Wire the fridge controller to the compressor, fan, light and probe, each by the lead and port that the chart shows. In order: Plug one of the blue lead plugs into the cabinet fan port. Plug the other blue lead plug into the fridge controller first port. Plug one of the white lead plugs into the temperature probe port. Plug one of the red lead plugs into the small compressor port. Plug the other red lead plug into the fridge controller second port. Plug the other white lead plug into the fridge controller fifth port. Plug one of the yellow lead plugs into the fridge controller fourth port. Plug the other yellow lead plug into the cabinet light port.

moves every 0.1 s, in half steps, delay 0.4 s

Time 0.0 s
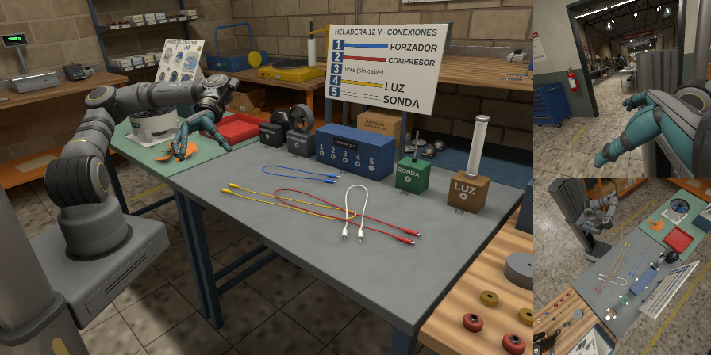C527 R464568416537554425417482446081t513490603i518589604m503590605e390557479

hold
B504501496
B514502484
B529504468
B542505454
B551506444
B557506437
B560507433
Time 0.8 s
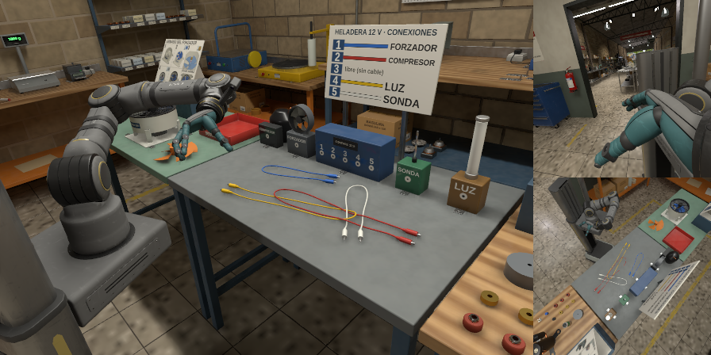C527 R465568417535554424416483449081t513490603i518589604m503590605e392557481

B559507434
R502500500 B554506441
B545505451
B533504463
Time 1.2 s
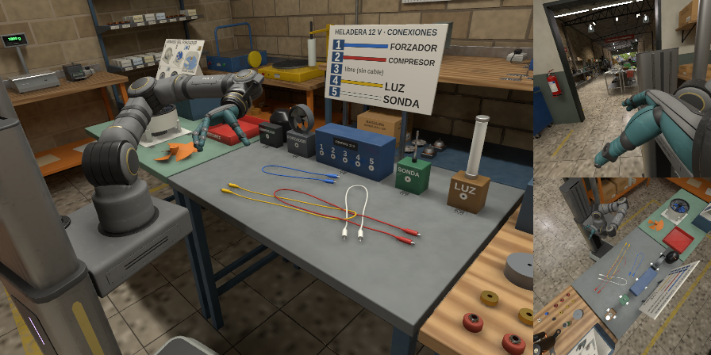C527 R472568424523554419409482462081t513490603i518589604m503590605e411557499

B519503479
hold
hold
hold
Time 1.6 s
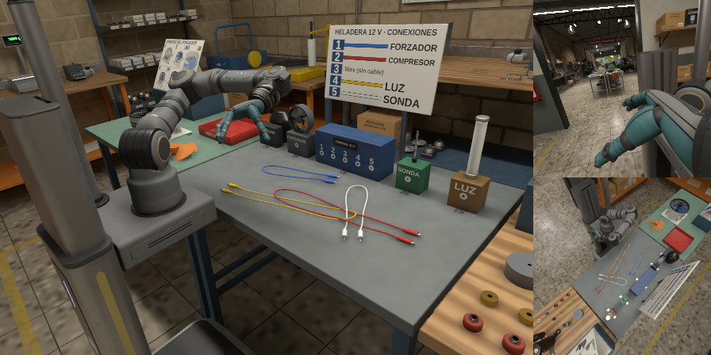C527 R483568431509554416404482479081t513490603i518589604m503590605e435557515

hold
hold
hold
hold
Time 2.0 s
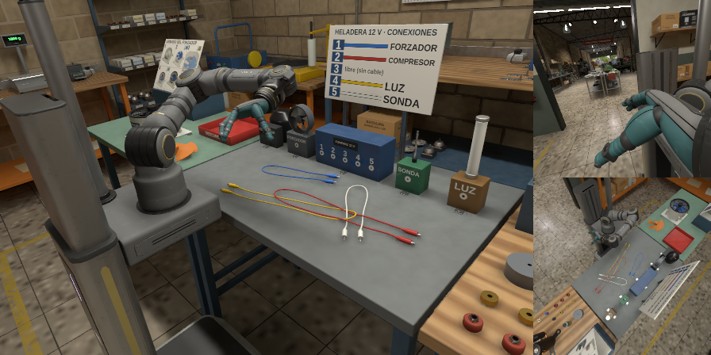C527 R484568432506554416403482482081t513490603i518589604m503590605e441557518

hold
Ri498500500m500490501
Ri497500500m500463490
Ri496500500m501450470
Ri497500500m502462462
Rm502482470
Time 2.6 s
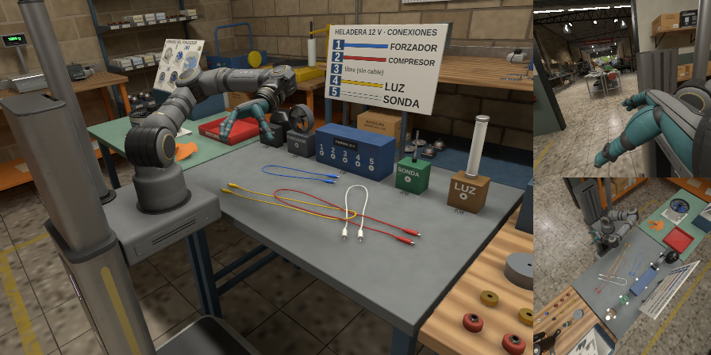C527 R485568432506554416403482482081t513490603i518589604m503589605e440557518

Ri499500500
Rm500498494
Rm500499495
R506506508502496500500t500505501i500496501
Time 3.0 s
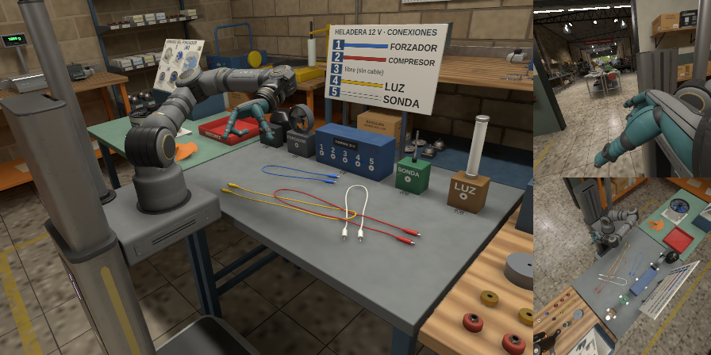C527 R485568432506554416403482482062t513490603i514589604m505539574e440557518

R517518527506486502500t500509500i499491499m500500498
R527532552510474505500t500511496i500489496
R538544572514464505500t500513489i500487488
R545554585516458505500t500512487i500489488
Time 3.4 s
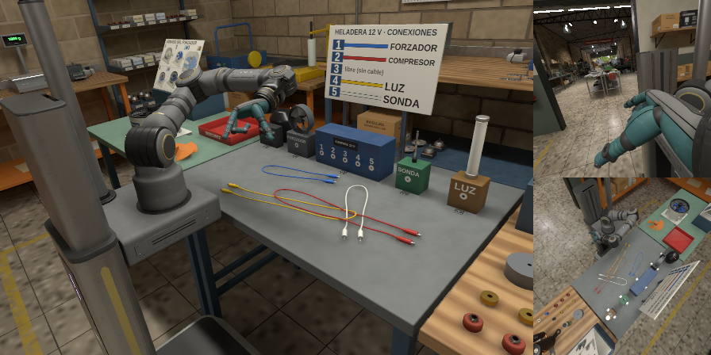C527 R485568432506554416403482482061t513490603i513589604m505536563e440557518

R549558591518456507500t500511490i500490491
R551560593520456507500t501511495i501490497
R551560593522452507500t501510498i501490499
R551560593522450507500t501505500i501495500
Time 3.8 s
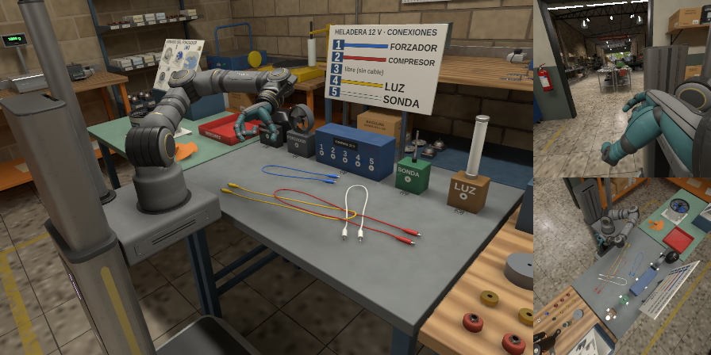C527 R489573440516558420407482468041t513502600i513575600m505536562e434557520

R551560593520450507500t500502500i501495500
R551558593520452507500
R551560593520452505500
R551560591522450505500t500503500i500499500
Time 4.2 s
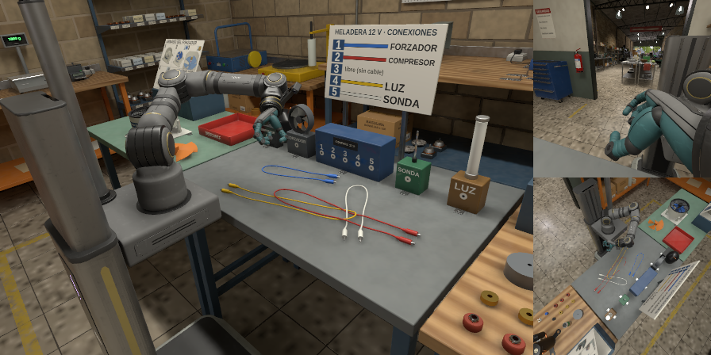C527 R499585458534568435421483441021t514516591i514562592m505536562e426557522

R551560591522448507500
R553558591522448507500
R553560591520452507500t500502499i500496499m500500499
R553558589520456505500t500500499i499500500m500501500
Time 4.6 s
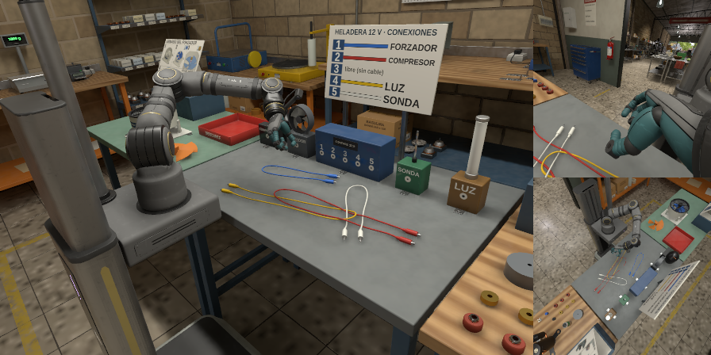C527 R510598478550577460448490415016t514518591i515557592m505536562e421555521

R551558587518456505500t500502499i500497499m500500499
R546550577518460505500t501500500i500502500m500500501
R537540560514468505500i500501500
R526526539510478503500
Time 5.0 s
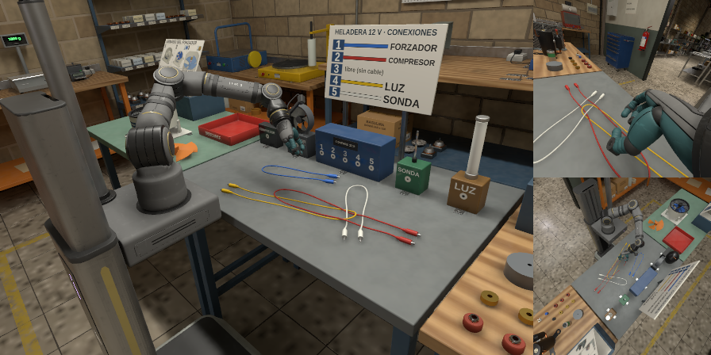C527 R519609497554583487477500403012t514521590i514555591m505536562e421554521

R515514519
R506504506504494500500
R502500500
hold
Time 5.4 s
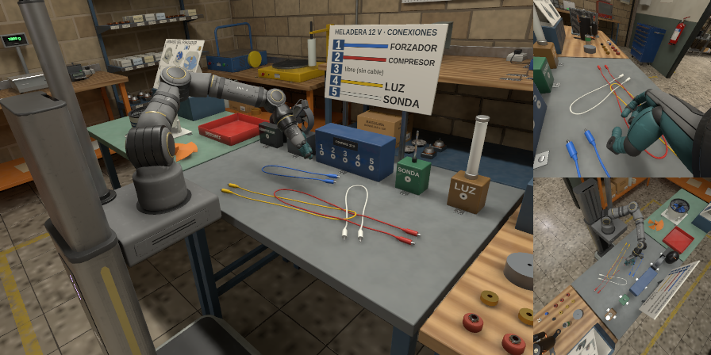C527 R527618511552585508500509400012t515522590i514556591m505536563e426554521

hold
hold
hold
hold
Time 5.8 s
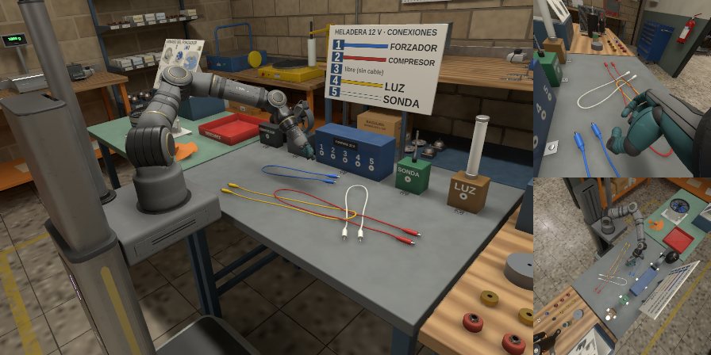C527 R528620513551585511504511401012t515522590i514557591m505536563e427554520

hold
R502500498
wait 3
R506512500500510502500
R512526505502522506500
R518542507502536508500
R520550509503544510500
R522554509503548512500
R520554507505546512500
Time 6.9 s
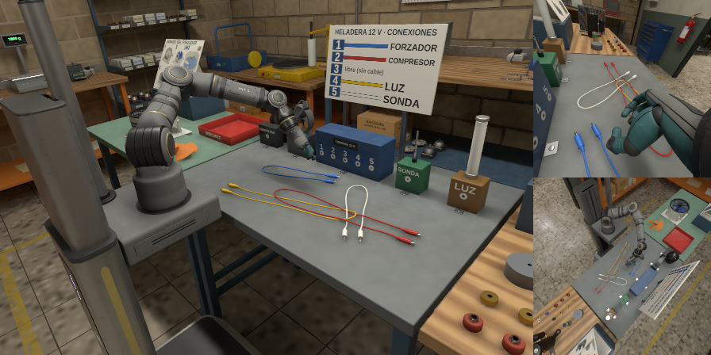C527 R528620513551585511502511401012t515522590i514557591m505536563e428555520

R516544505503538510500
R512532503504526506500
R506518502502514504500
R504508500502506502500
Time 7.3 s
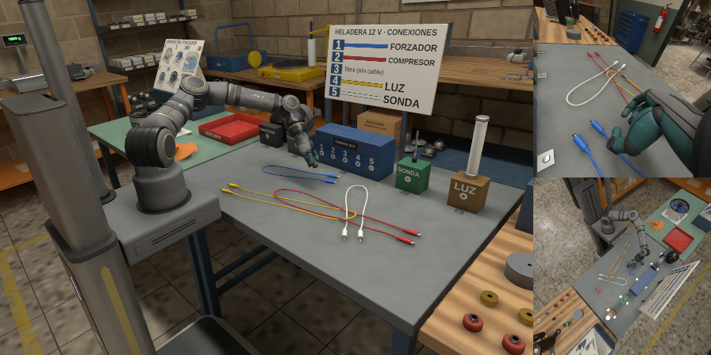C527 R531629514547588499476512404012t515522590i514557591m505536563e441564521

hold
hold
hold
hold
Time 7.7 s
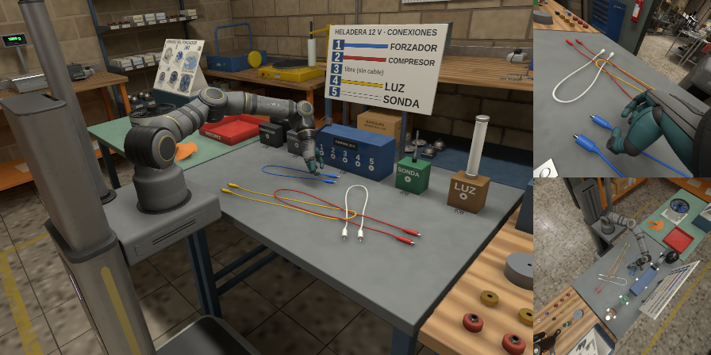C527 R534636515542590491457511410012t515522590i514557591m505536563e452572517

hold
R514512493500502498500
R527524485502504498500
R531530484
R523526487502504500500
R512524493
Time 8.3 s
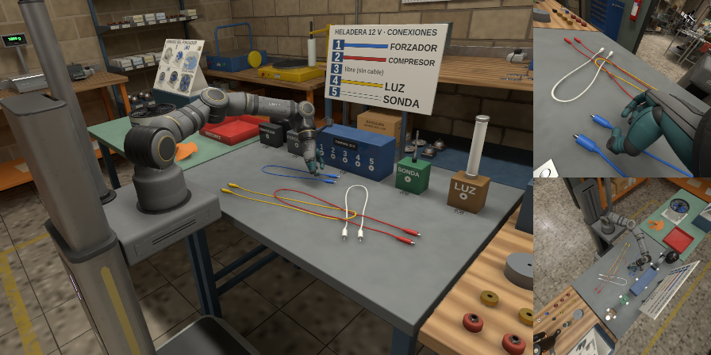C527 R534636515541591492456512411012t515522590i514557591m505536563e453572516

R508520496
R504514498
hold
hold
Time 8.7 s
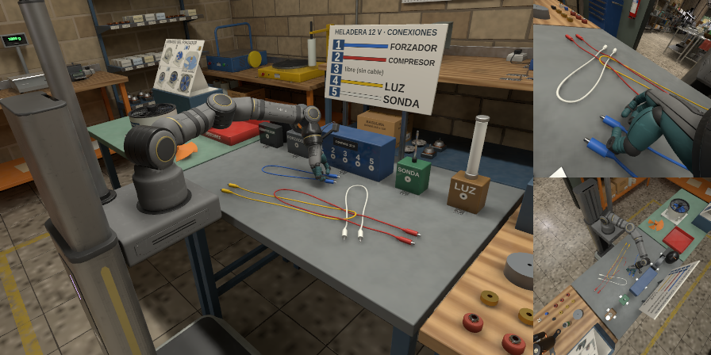C527 R538641513542590491454513412012t515522590i514557591m505536563e458577513

R500500500
hold
hold
R500504498
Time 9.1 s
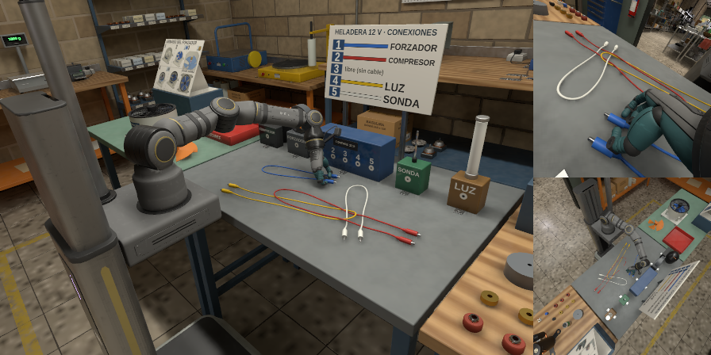C527 R539643512542590491454513412012t515522590i514557591m505536563e460579512

R500506496
R500506496
Rt499501500
hold
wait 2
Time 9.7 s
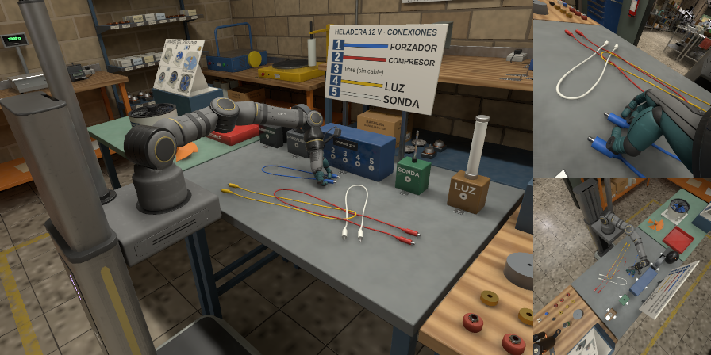C527 R539644512542590491454513412012t515522590i514557591m505536563e460579512

Rt499502500i500498500
Rt500505500i501495500
hold
Ri501495500
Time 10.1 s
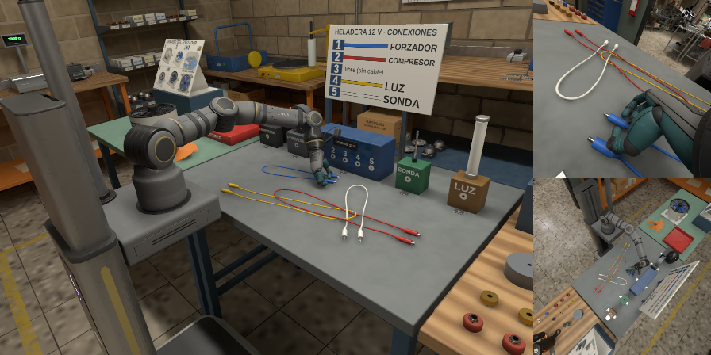C527 R539644512542590492454513412012t515522590i514557591m505536563e460579512

Ri500495500
Rt499501500i500495500
Rt499502500i500495500
Rt499500499i500498499m500500499
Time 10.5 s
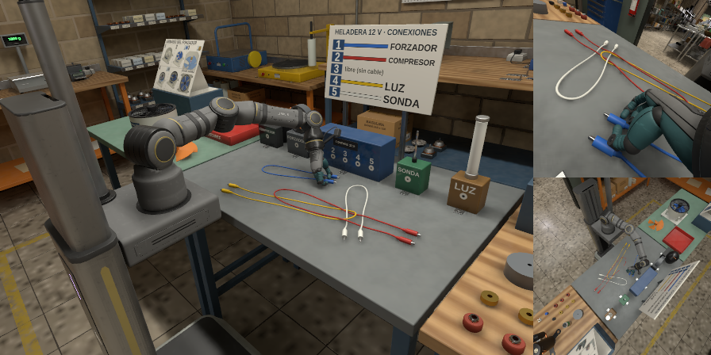C527 R539644512542590492454513412006t515526590i515552591m505536563e459579512

Rt500504498i501496497m500500497
Rt501507496i502493495
R500500500m500500497
R500488500t500509496i501491496m500500497
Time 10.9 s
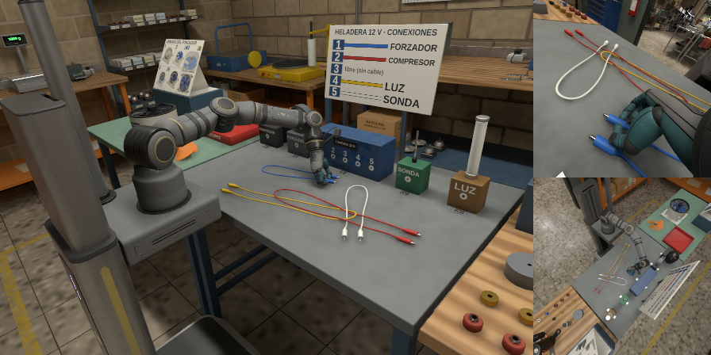C527 R539644512542590491454513412003t515527590i515548592m505536563e460579512

R498474504498498500500t500506498i500494498
R493466512498490500500t500504499i500496499m500500497
R485464523498482500500
R474462543496468500500m500500497
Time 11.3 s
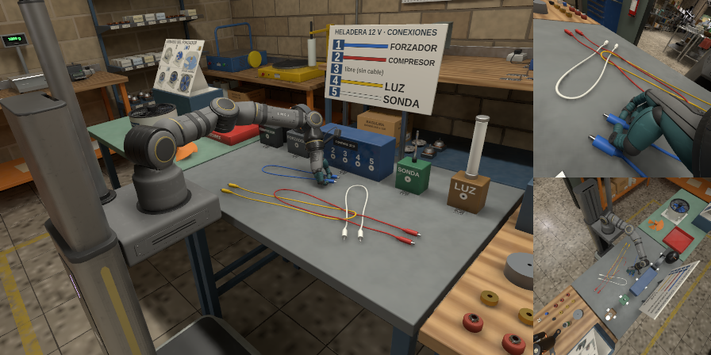C527 R539644512542590491454513412002t516527590i516548591m505537559e460579512

R463456560494458500500
R454460570492450500500
R448468573492448500500
R444480573492446500500m500501499
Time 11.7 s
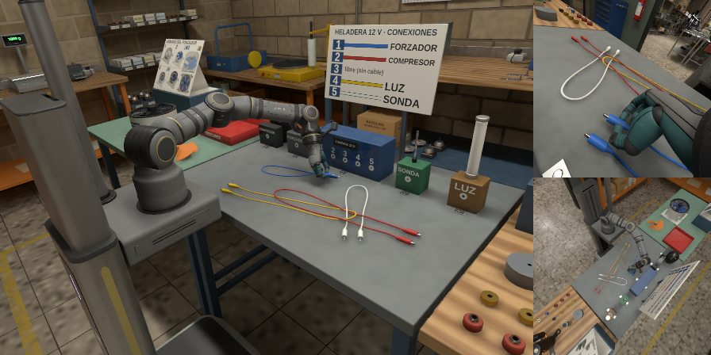C527 R537638515542590494461512409002t515527590i515548592m505537556e456575515

R442488573492446500500i501496498
R440496573492446500500
R442500575494446500500t501505498
R448504579494446500500t500504498m500500499
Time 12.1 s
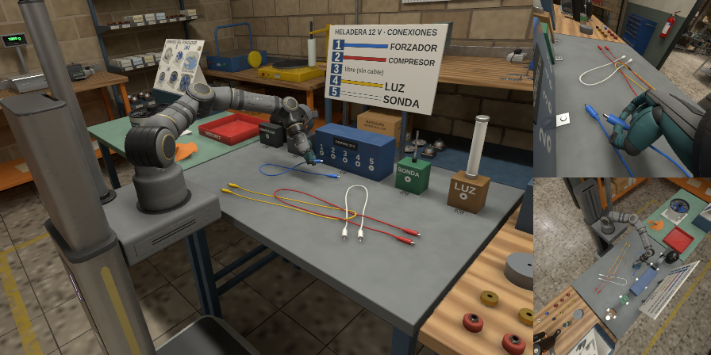C527 R530632526543590502487508401002t515527590i515548592m505537554e442568521

R454506582494448500500
R463512586494450500500
R471514585494452500500
R482514571496460500500
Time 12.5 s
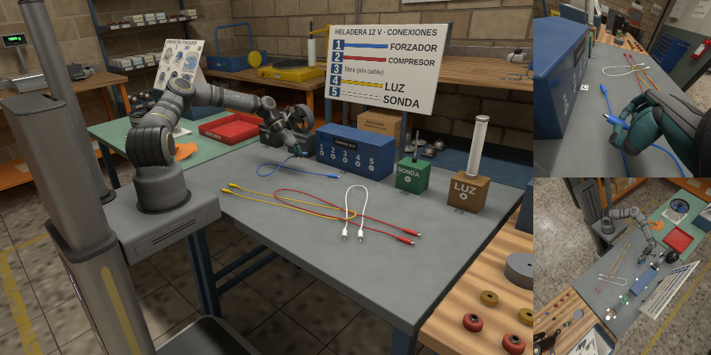C527 R519631541541590513522504403003t515527590i516548592m505538554e426563524

R489512553496470500500
R496506530498482500500
R499502514
hold
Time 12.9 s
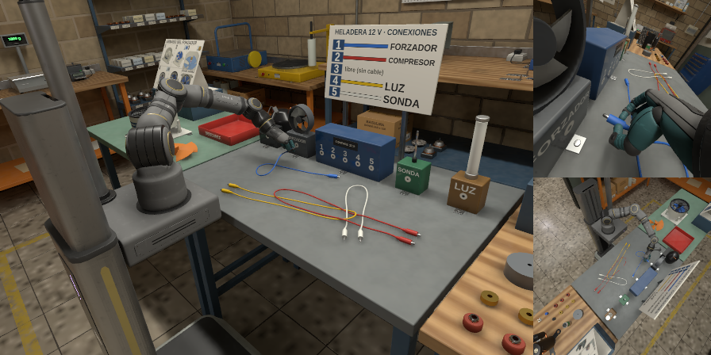C527 R510633559535591522556499417003t515527590i516548592m505538553e419564524

hold
hold
hold
hold
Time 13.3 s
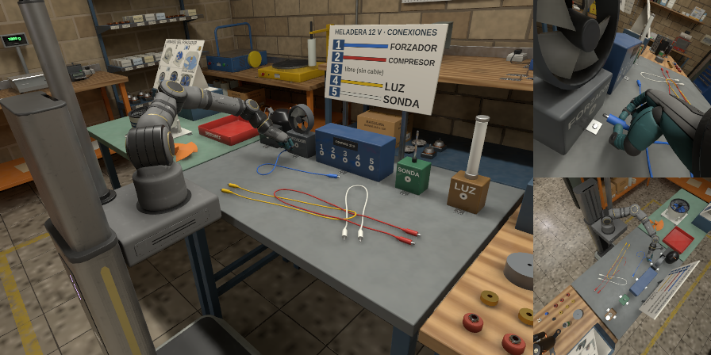C527 R509634564532591525564498424003t515527590i516548592m505538553e419565525

R512500507500498502500
R519500511498498504500
R521500513
R516500509
R512498509500500502500
R510498507
R508498504
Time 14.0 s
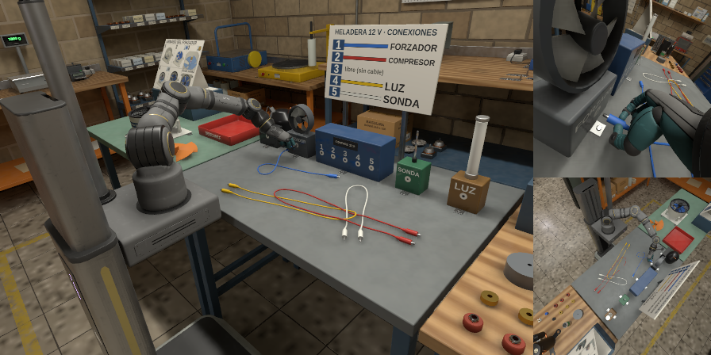C527 R511635566531592524565498424003t515527590i516548592m505538553e421566525

R506500502
Rt502505498i501495497
Rt503506498
Rt503507497i501494496
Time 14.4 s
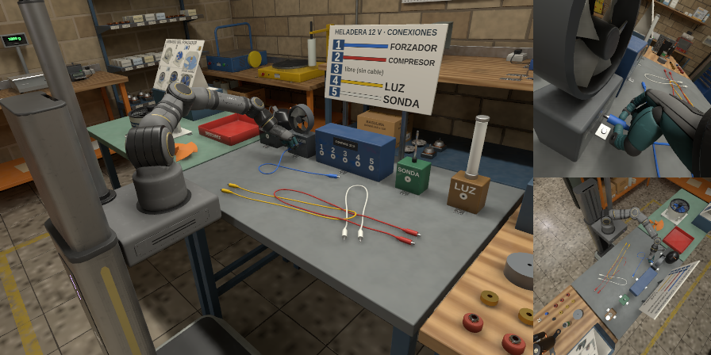C527 R513635568530592524565498424003t514527590i516548592m505538553e425567525

Rt502510496i501491495m500500501
R504500500500502500500t503517491i503485490
R504500502500506500500t504522487i505481486
R506500502500512500500i505481485
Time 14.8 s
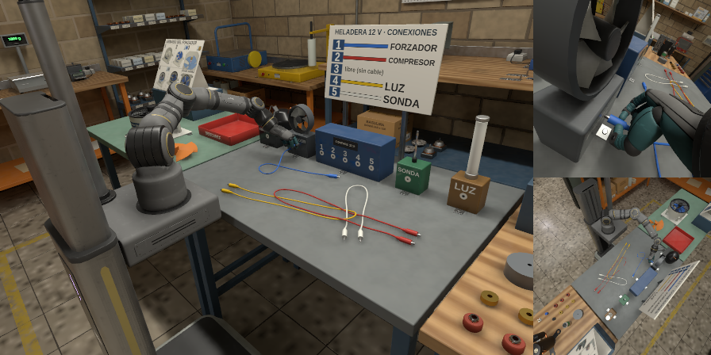C527 R513635568530592524565498424003t515527590i516548592m505538553e425568525

R510498505500516500500t504523486i505480484m500500499
R512498505500518500500
R516500507500522500500
R516500509502524500500
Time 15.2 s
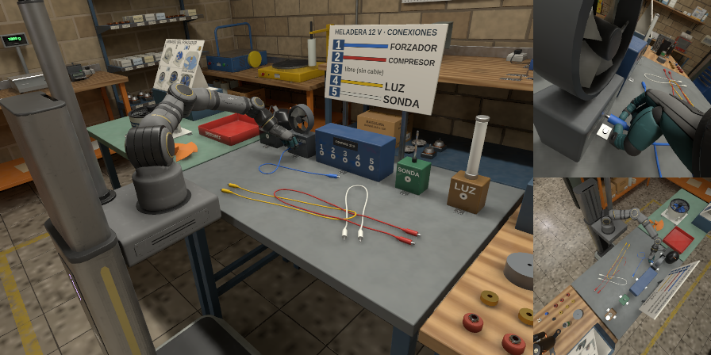C527 R513635568530592523563498423002t515528590i515547592m505537553e426568525

R518500509500524500500
R520500509500520500500t505522487
R520500507500514500500
R516500505
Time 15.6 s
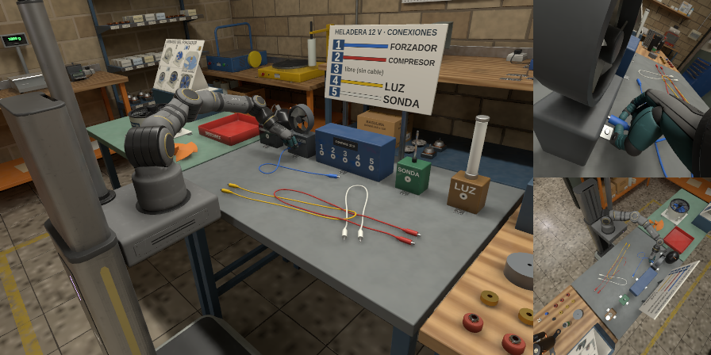C527 R514635569533592519554498416002t513528590i515547592m505537553e430572525

R510500503502500500500
R506500498502486500500
R502500494500472500500
R499498490500464500500
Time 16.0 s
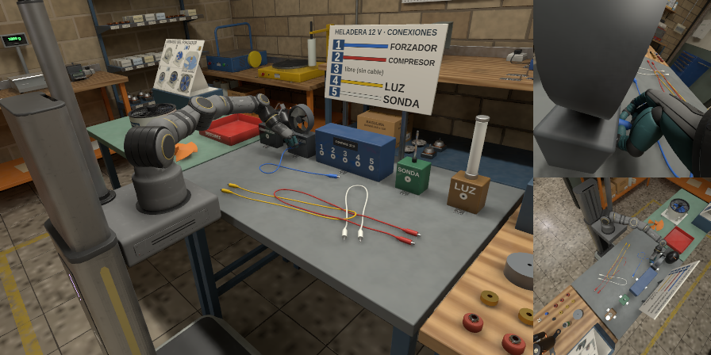C527 R515635570535592515544498410001t510529590i515548592m505537553e440579523

R495498488500464500500
R495498490500474500500t506519488i504482486
Rt506521486i505480485
Rt505522485
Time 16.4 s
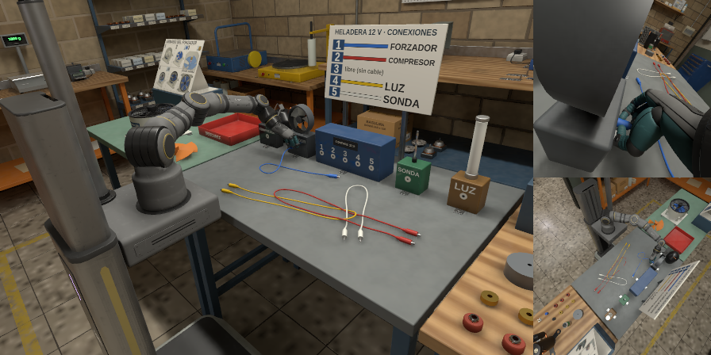C527 R515635570533592520553499415001t510529590i515547592m505537553e436576524

hold
R498498494500500500500
hold
hold
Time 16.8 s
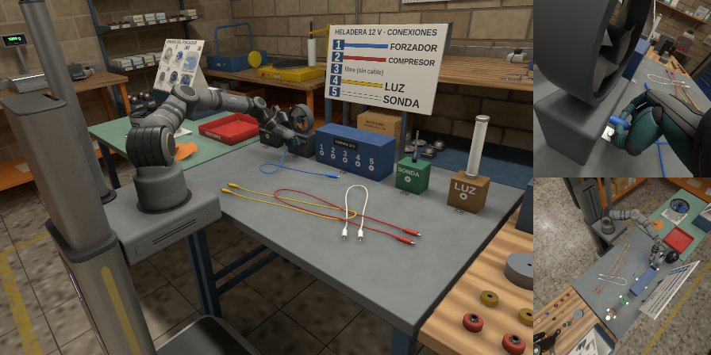C527 R515635570530592524565499424001t513528591i516547592m505537553e428569525

Rt503519488i504483487
Rt501509496i502492496
Rt500499500i500500501
R498498496i499501500
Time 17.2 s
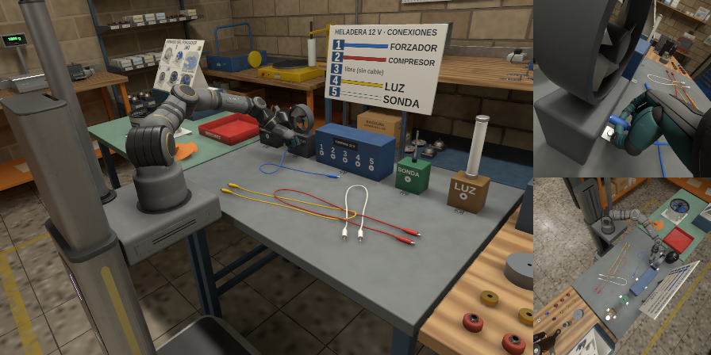C527 R515635569530592524565499424001t514528591i515547592m505537553e427569525

Rt500498499i499502499
Rt500498499i500502499
Rt500496500i500505499
Rt500493500i499510499m500499504
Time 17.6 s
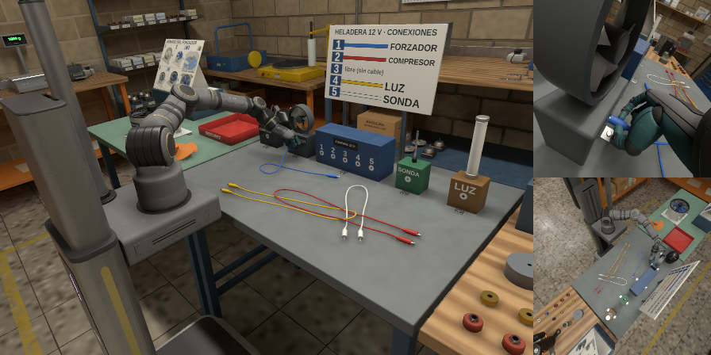C527 R515635569530592524565499424003t514527591i516548593m505537553e427569525

Rt500496500i498507499m500500505
Rt500499500i499504500m500500505
R502496498m500500505
R496480492m500500505
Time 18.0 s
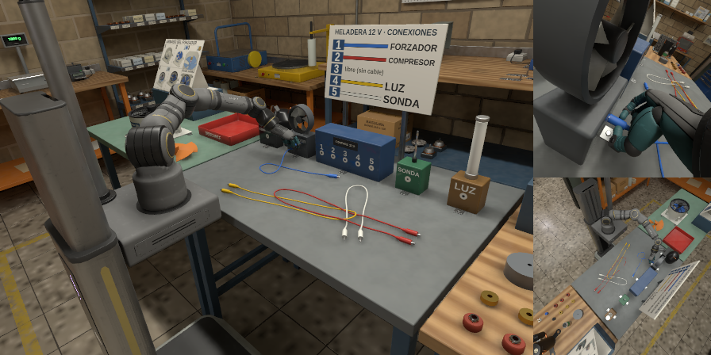C527 R515635569530592524565499424008t514524591i515552592m505537553e427569525

R493462480500502500500i500499500
R489464453504518500500t501501500m500500502e466468494
R486480425510538499500
R495498404514552499500
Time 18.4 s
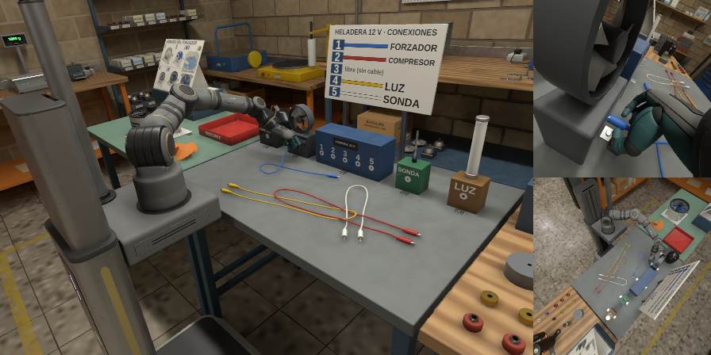C527 R515634569530592524565499424013t514521591i514557592m505537559e427569525

R510506396514558499500
R532506398514560501500
R549504407514560501500
R563504415514558501500
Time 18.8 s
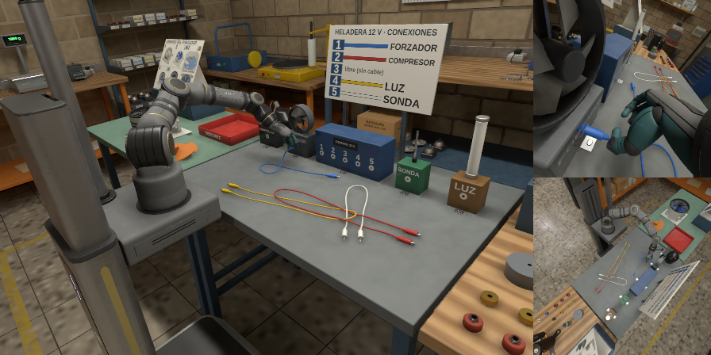C527 R512629559534591523553502415012t514522591i514557592m505537562e422563524

R568508424514558499500
R574516430514556499500
R578526436514552499500
R569530448512542501500
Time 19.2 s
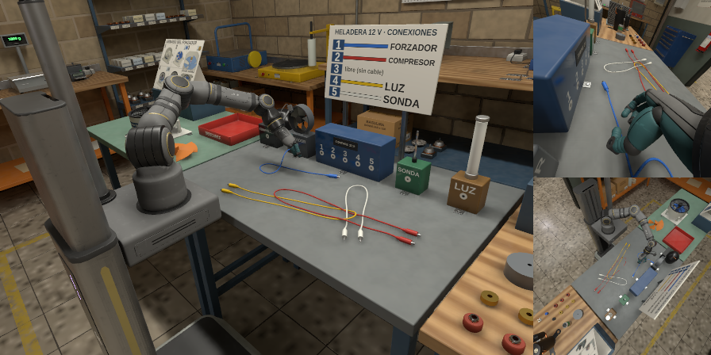C527 R517630543541589519523510403012t514522591i514557592m505537562e425562523

R554526463508532500500
R531516478504520500500
R515508491
R504502496502502498500
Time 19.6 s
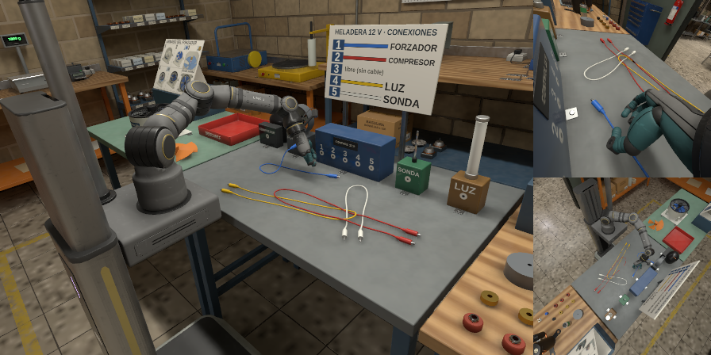C527 R533634528547588510483520403012t515522591i514557592m505537562e441566521

R502500500
hold
R502500500500500500500
hold
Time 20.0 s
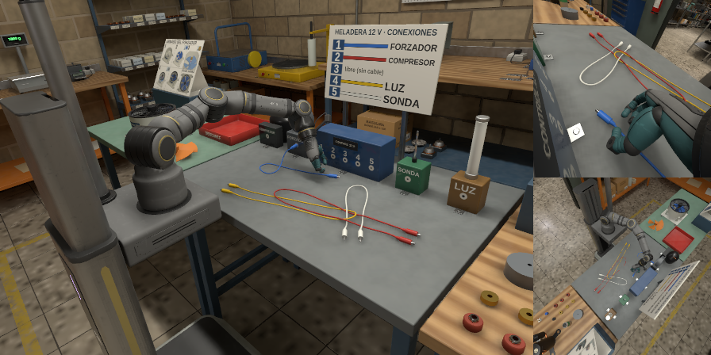C527 R538637524548588506472522407012t515522591i514557592m505537562e451572517

hold
hold
R513510491500502500500
R525520485
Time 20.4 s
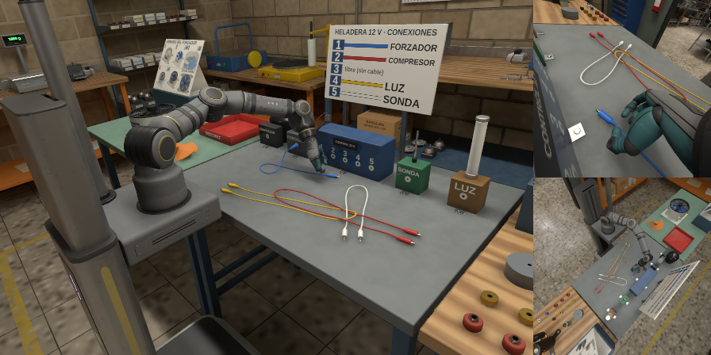C527 R539637524548587507472523407012t515522591i514557592m505537562e451572517

R529526484
R523524487500502500500
R512522493
R506520494
R502514498
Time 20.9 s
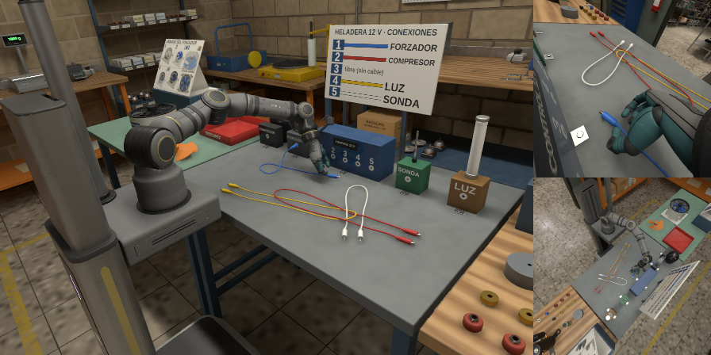C527 R541639523548587506471522407012t515522591i514557592m505537562e454573516

hold
hold
hold
Ri500501500
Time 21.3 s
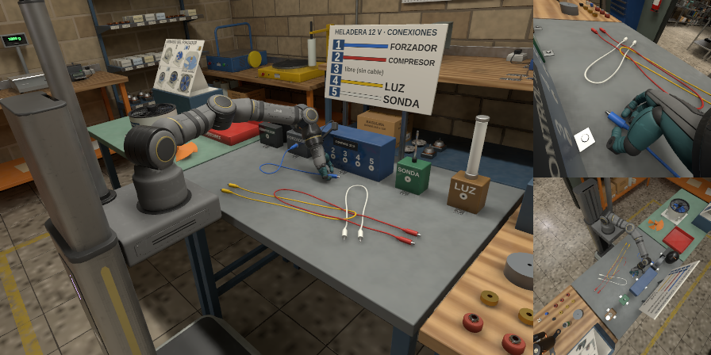C527 R544643522548587505470522407012t515522591i514557592m505537562e457577514

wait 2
Rt500505500i500496501
hold
Ri500495501
Ri501495500
Ri501495500
Rt500501500i501494500
